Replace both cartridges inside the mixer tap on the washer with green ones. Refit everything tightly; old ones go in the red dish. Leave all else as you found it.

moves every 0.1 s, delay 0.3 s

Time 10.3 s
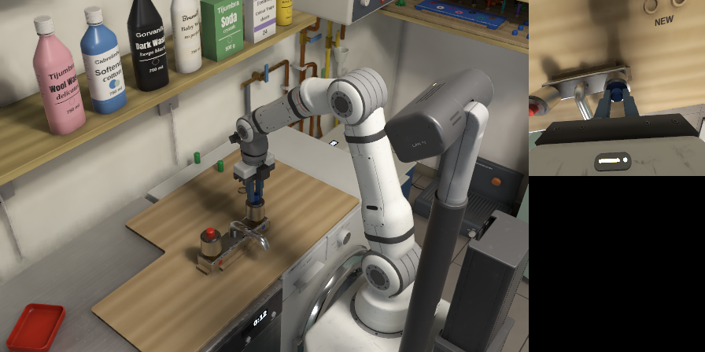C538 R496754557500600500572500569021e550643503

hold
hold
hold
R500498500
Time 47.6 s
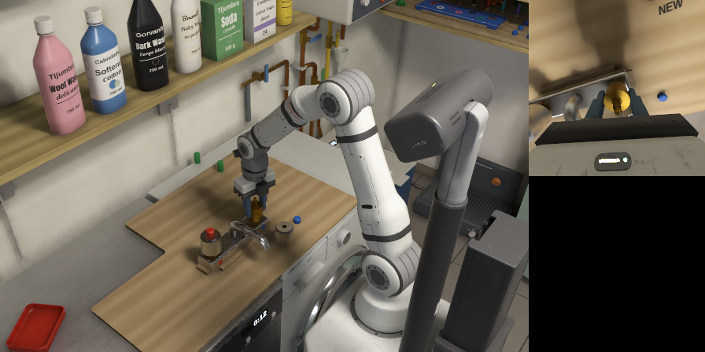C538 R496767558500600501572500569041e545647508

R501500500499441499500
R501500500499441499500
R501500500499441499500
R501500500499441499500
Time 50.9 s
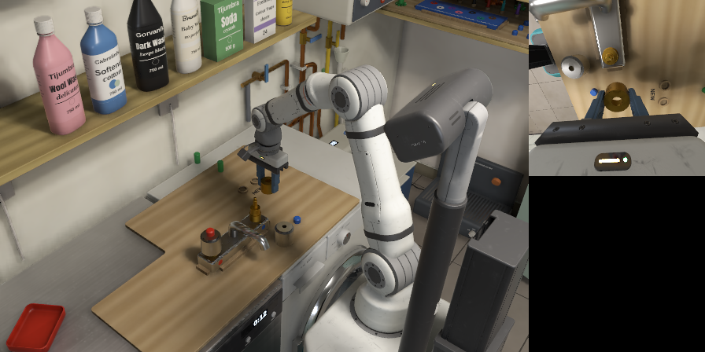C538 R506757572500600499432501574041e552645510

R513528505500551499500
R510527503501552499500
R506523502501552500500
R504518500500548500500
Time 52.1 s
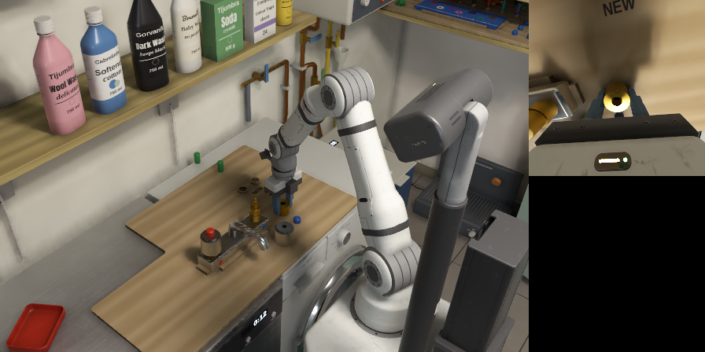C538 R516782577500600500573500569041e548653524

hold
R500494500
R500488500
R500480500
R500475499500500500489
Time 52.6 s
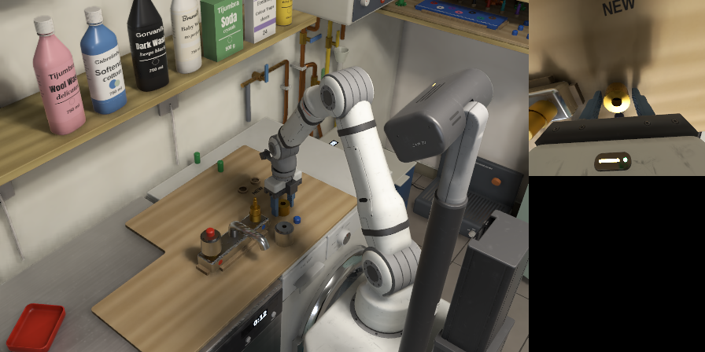C538 R516782577500600500573500569054e548653525

R498472498
R495470495
R489465491
R484459486
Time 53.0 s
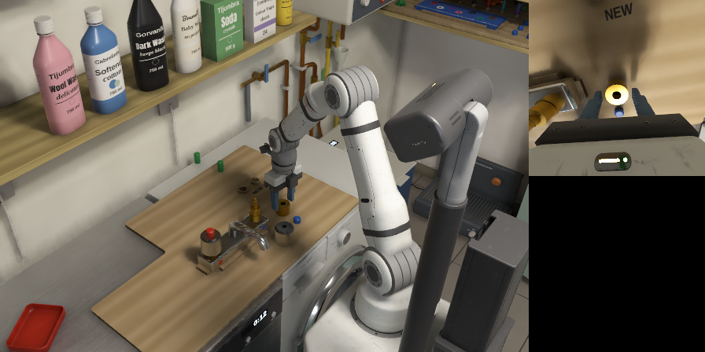C538 R516775576500600500573500569054e550650521

R479457481
R476459477
R472467474
R470478472
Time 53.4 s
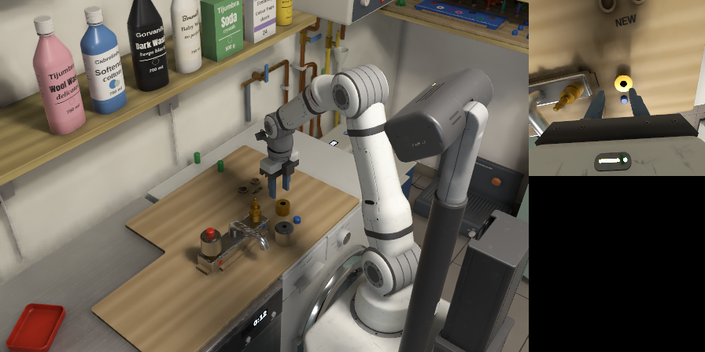C538 R512761573500600500573500569043e553645512

R474502475
R480524482
R489533490
R495529496
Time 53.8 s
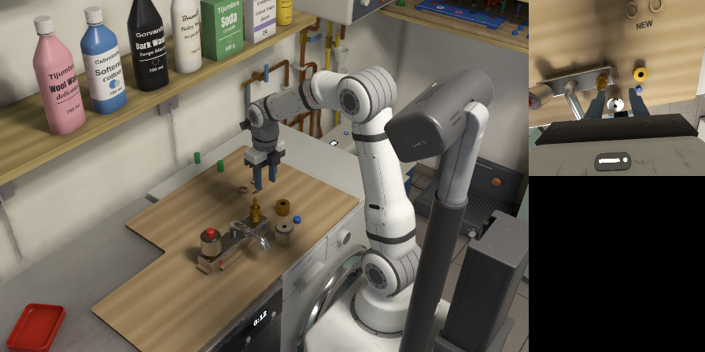C538 R501747563500600500573500569043e554642502

R500523499
R500520500
R500517500
R500514499
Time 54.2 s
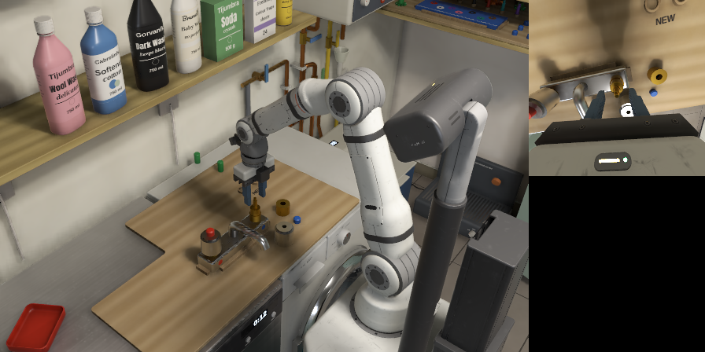C538 R496757557500600499573500569043e549644504

R501510500
R500507501
R500504501
hold
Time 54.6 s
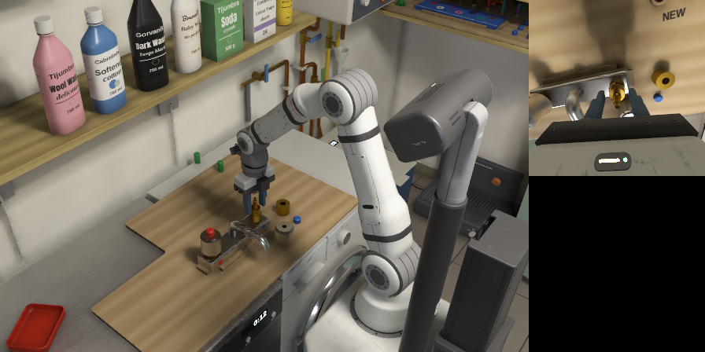C538 R496765557500600499573500569043e546646507

hold
R500500499500500500460
R500500499500500500460
R500500500500500500460
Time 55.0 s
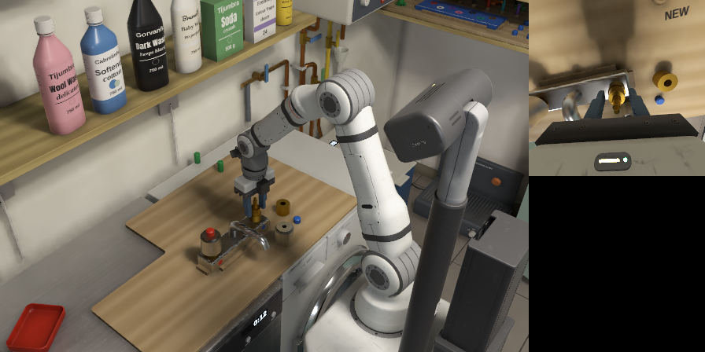C538 R496767558500600499573500569043e545647508

hold
R500499500500500500466
hold
hold
hold
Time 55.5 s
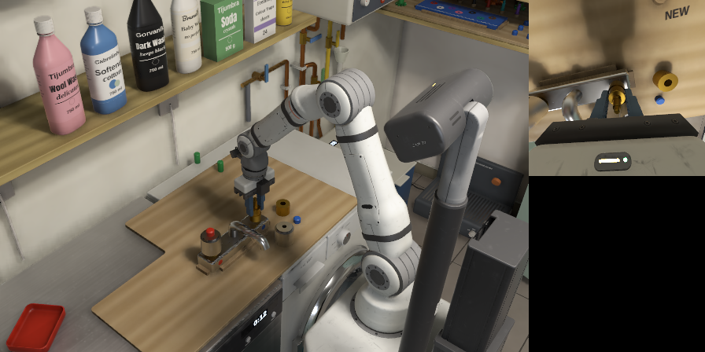C538 R496767558500600499573500569028e545647508

R500496500
R501492500
R500485500
R501482502
R502482510
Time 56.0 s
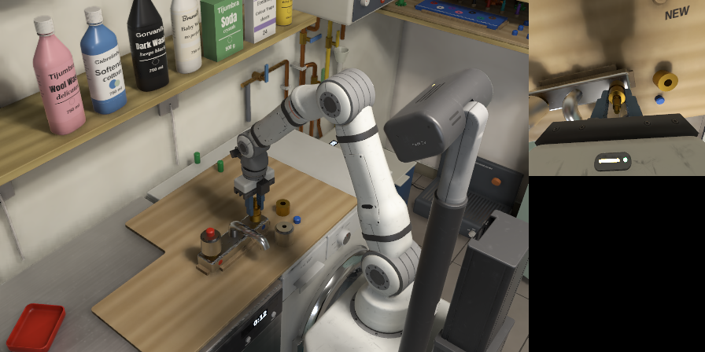C538 R496766557500600499573500569028e545646508

R506488520
R509498533
R512508542
R512518546
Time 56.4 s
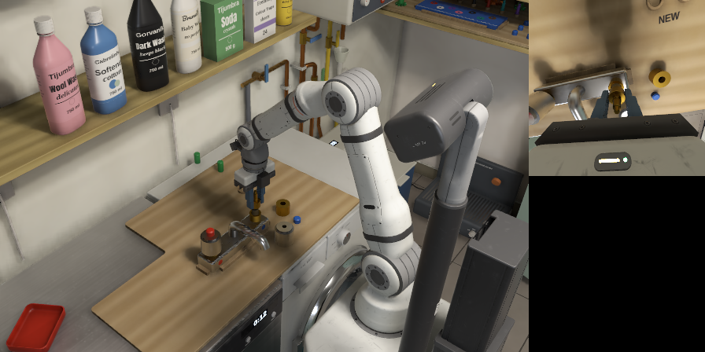C538 R496760559500600500573500569028e548645506

R512524544
R510531537
R509534529
R505533518
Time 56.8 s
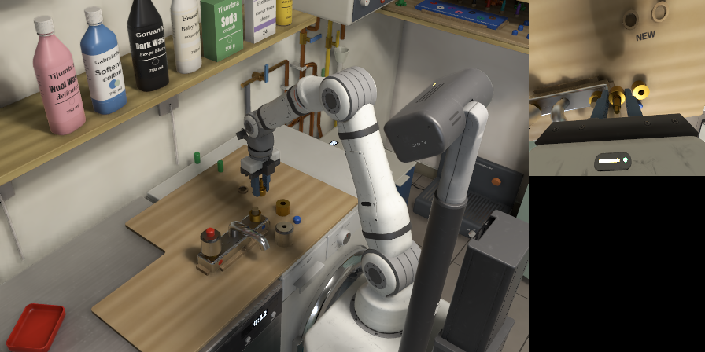C538 R500762574500600499573501569028e547649515

R503527509
R501519503
R500513501
R500508500
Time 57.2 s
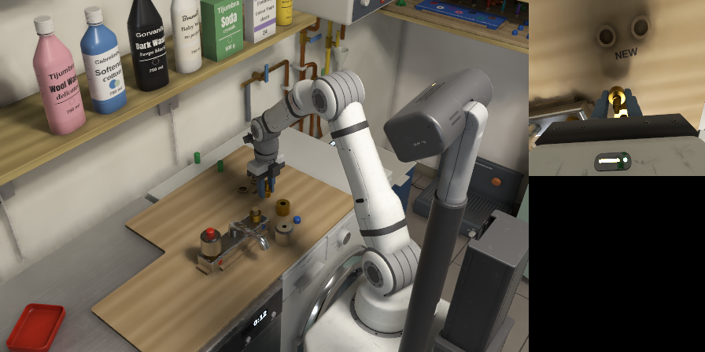C538 R504775587500600499573501569028e543657528

R500504499500500500513
R500502499
hold
R500500500
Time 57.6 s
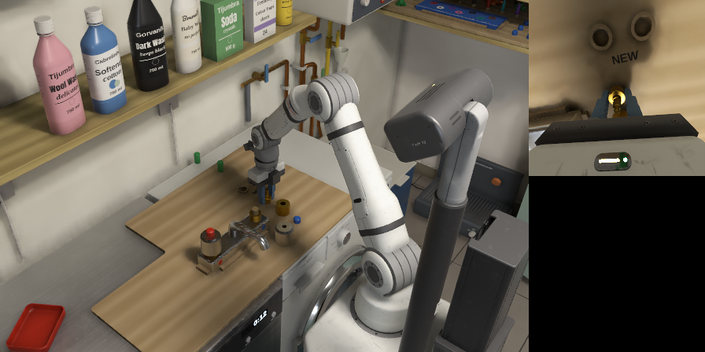C538 R504782588500600500573500569028e541660531

hold
hold
R500494500
R500488500
R500480500
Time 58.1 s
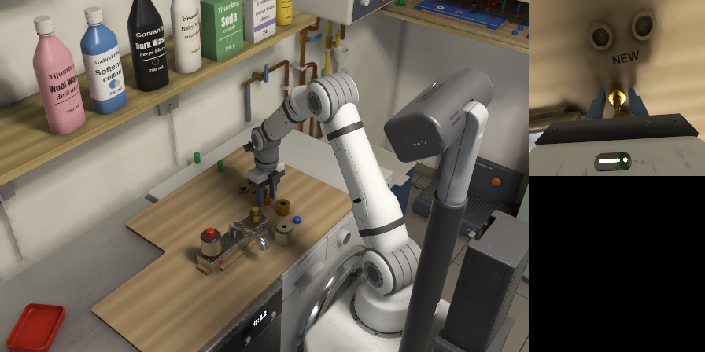C538 R504782587500600500573500569041e541660531

R500475500
R500472500
R500472499501500501493
R498475495504502503500
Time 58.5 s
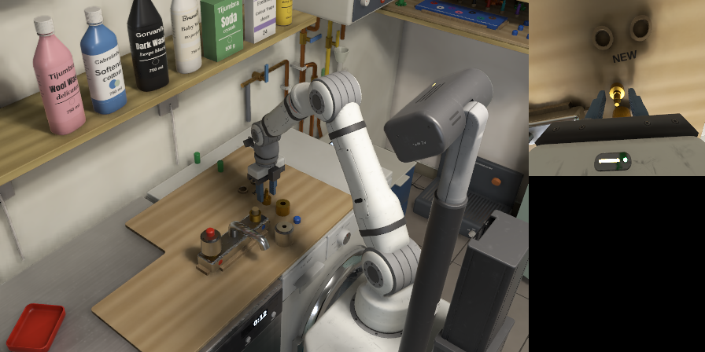C538 R504777587500600500573500569041e542658529

R496478488506504506500
R493479477508505507500
R490480468509506507500
R489482462509506507500
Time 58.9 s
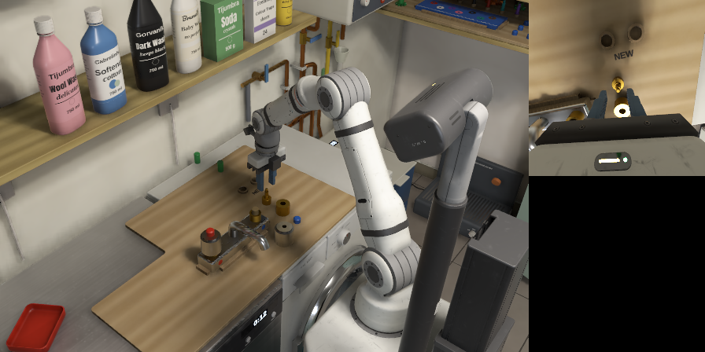C538 R503766586497600503574500568034e546653523

R488486460509506507500
R489490461509505507500
R490495463509505507500
R492502473509506506500
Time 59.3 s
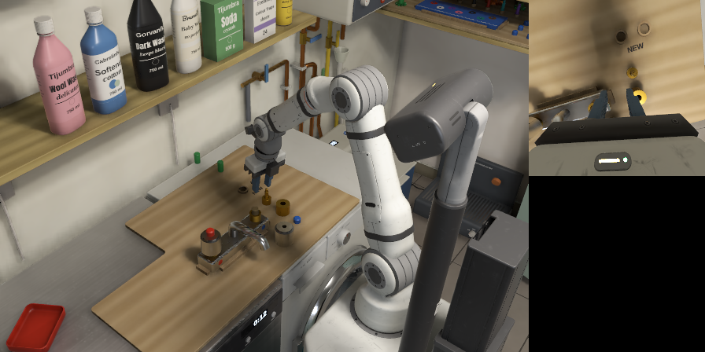C538 R500759573488598516579500561034e552645509

R494508483508506506500
R496513492505503504500
R499516496
R500516499
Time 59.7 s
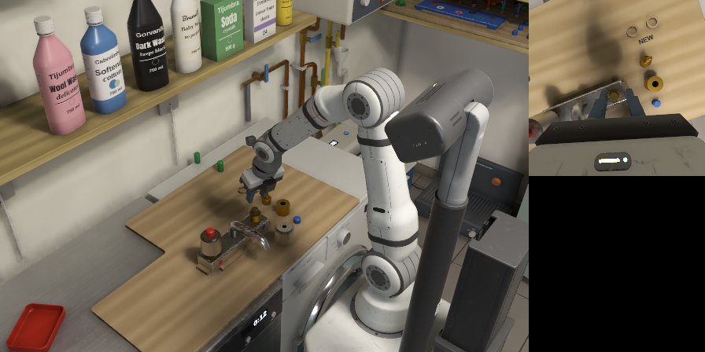C538 R496757560481594530584500555034e557640496

R500513500
R500509500
R501506500
R500504500
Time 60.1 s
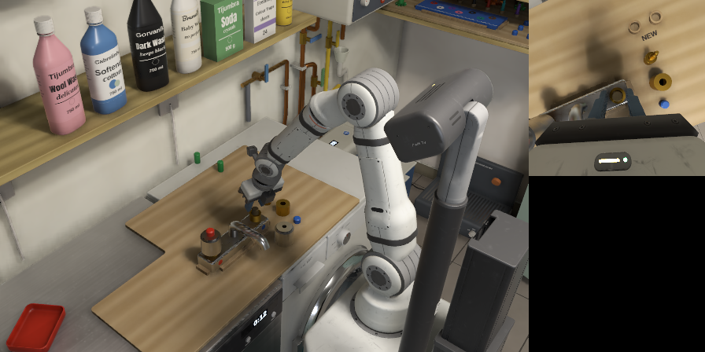C538 R495763559479592533584500554034e555641497

hold
R500500500
R501499500500500500466
hold
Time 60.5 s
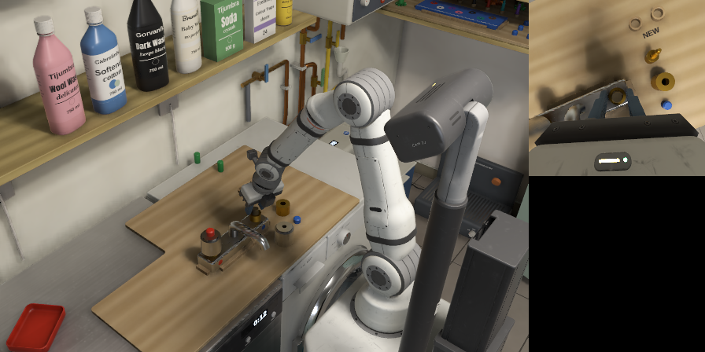C538 R495766559479592533585500553034e553642498

R500500500
hold
hold
hold
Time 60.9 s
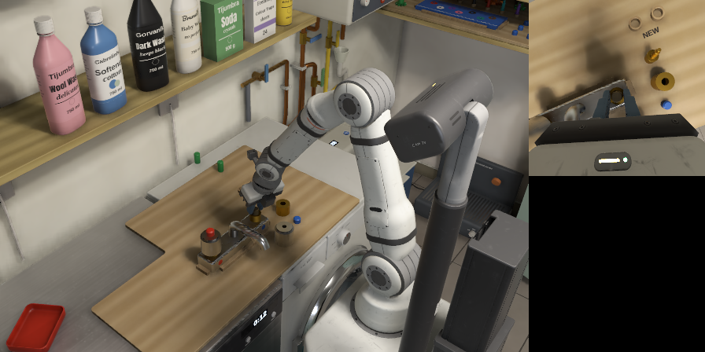C538 R495766559479592533584501553020e553642498

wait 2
R500499500
R500497500
R500494500
R500492500
R500490500
R500490500
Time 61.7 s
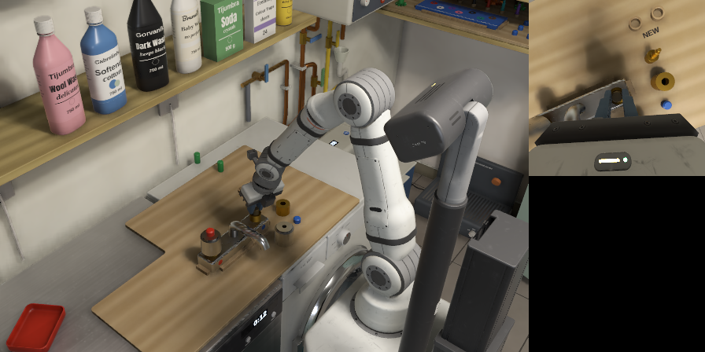C538 R495766559479592532584500553019e553642498

R500490500
R501488499
R501488499
R501489499
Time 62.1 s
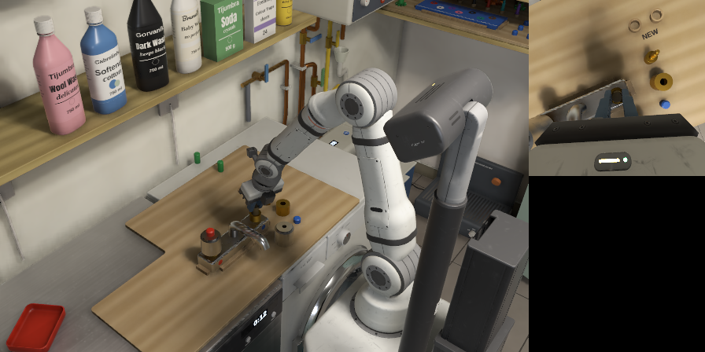C538 R495764559479592532585500553019e554641497

R501492500
R500494500
R500496500
hold
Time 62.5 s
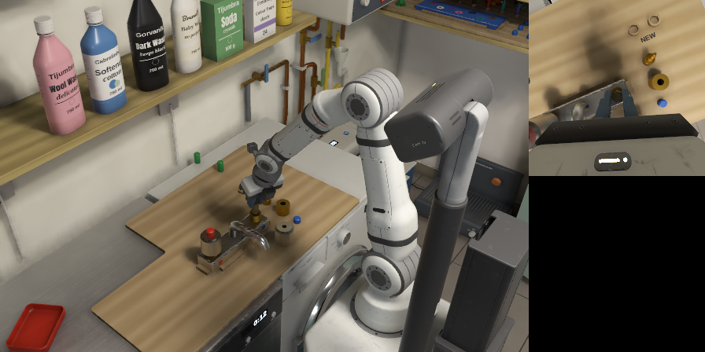C538 R495760559479592533585501553019e557640495

hold
hold
R493495498500496500500
R484491496500493500500
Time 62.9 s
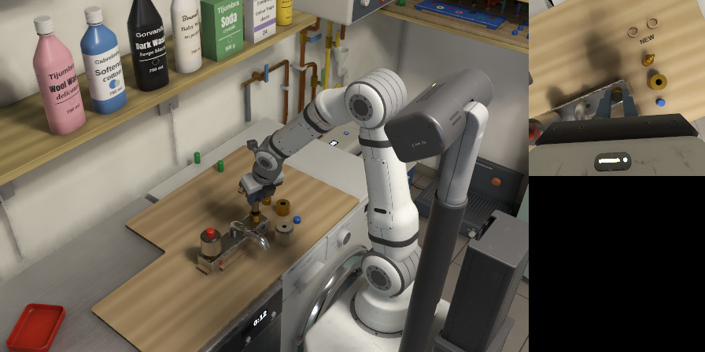C538 R495758559479592533585501553019e558640494

R471490492500491500500
R460496489500491500500
R452499485500490500500
R448500482500490500500
R447499479500490501500
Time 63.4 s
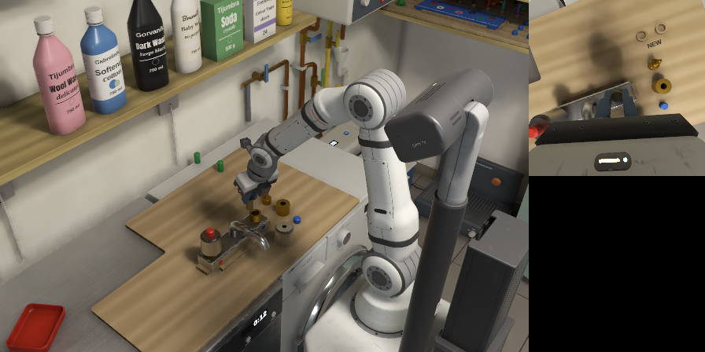C538 R489755557476592531580500560019e557640494

R447500477500491501500
R448502476500491501500
R449502475500491500500
R450503474500490500500
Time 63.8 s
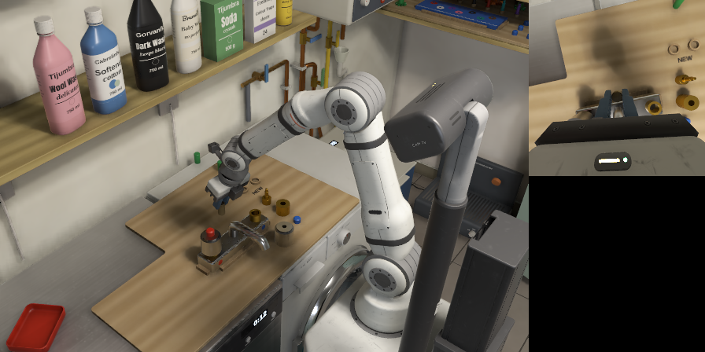C538 R469755550473592528571500570019e547643495

R450503472500490500500
R451504471499490501500
R452503470499491501500
R454504469500491501500
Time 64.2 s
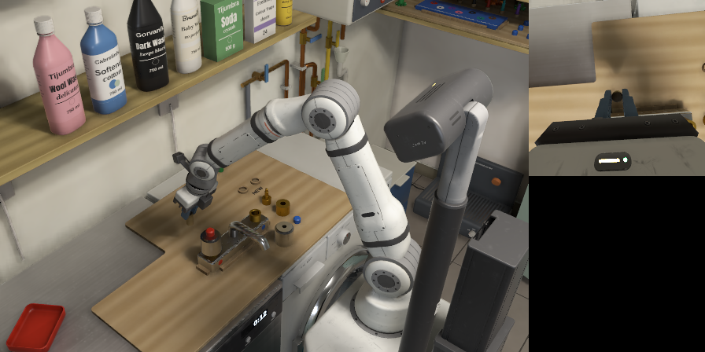C538 R448756540470592524562500579019e535647495

R454504467500491500500
R454504466500490500500
R455504466500490500500
R456505465500490501500
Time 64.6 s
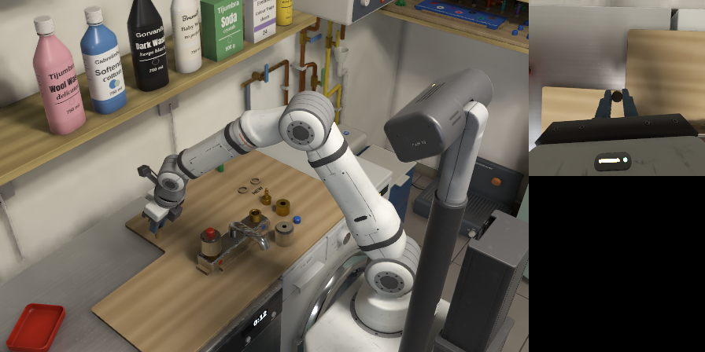C538 R429757527466592520551500586019e523653493

R457505463500491501500
R458506462500491501500
R459505461500491500500
R460506461499490500500
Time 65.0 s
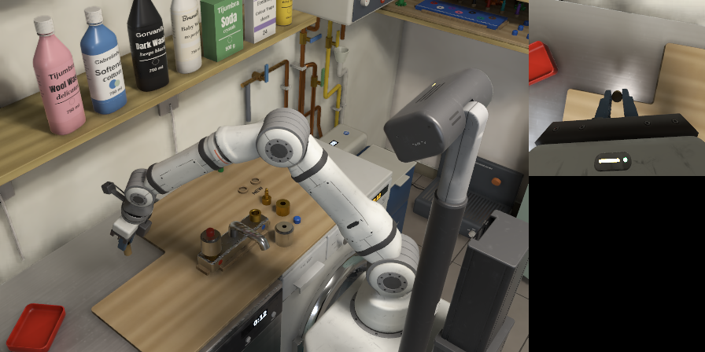C538 R410759513464592515539500592019e512661489

R461506460499490500500
R462506458500490501500
R463506457500491501500
R464507456500491501500
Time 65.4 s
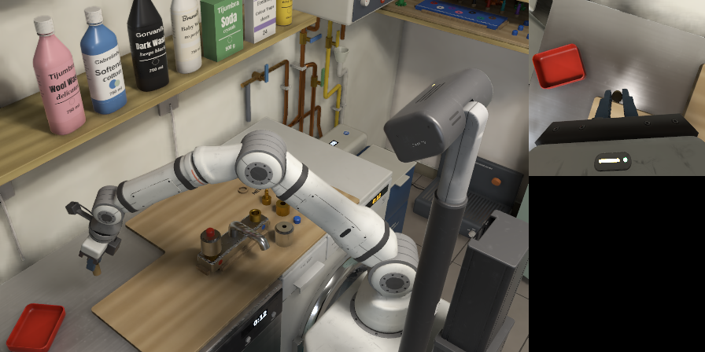C538 R394761497463592510526500596019e501671484

R466507456500491500500
R469507457500490501500
R473507461500490501500
R480506469499491501500
